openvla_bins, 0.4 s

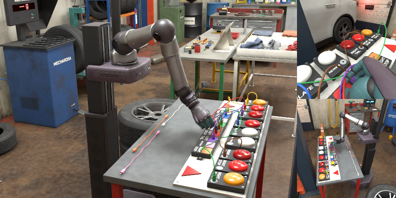R 315 132 1710, 64 73 26, 5 30 -95, 0, tips 17 39 123, 16 57 124, 6 45 65, -10 42 58, -21 41 52. Base. Camera 764, -2 -94 -33

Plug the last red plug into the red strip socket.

128 133 130 123 128 128 0 128 132 127 129 125 126 128 128 127 128 128 127 128 128 128 128 128 128
